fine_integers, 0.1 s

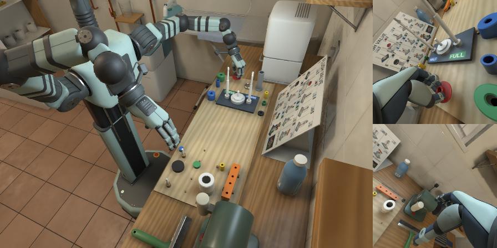R 537 -187 418, 0 0 -100, 100 0 0, 81, tips 13 -10 103, 18 89 104, 3 90 105, -11 90 102. L 385 551 58, 1 0 -100, -92 40 0, 12, tips 13 -26 104, 19 -51 105, 4 -49 105, -8 -35 48. Base. Camera 852 -433 883, -45 49 -75, 80 59 -9
53735,-18721,41785,-22209,-22217,37,8060,1252,-1034,10329,1776,8898,10428,330,8962,10529,-1055,8989,10218,38486,55077,5830,-17204,26230,-31,1179,1292,-2602,10382,1936,-5136,10463,446,-4946,10484,-842,-3473,4812,0,0,0

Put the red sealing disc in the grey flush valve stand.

53714,-18749,41797,-22210,-22218,7,8060,1251,-1032,10330,1776,8896,10428,329,8961,10529,-1056,8988,10219,40234,51909,8318,-17157,26286,-10,52,1476,-4466,9698,1854,-4321,10187,434,-4058,10087,-839,-3497,4763,-14,-11,0
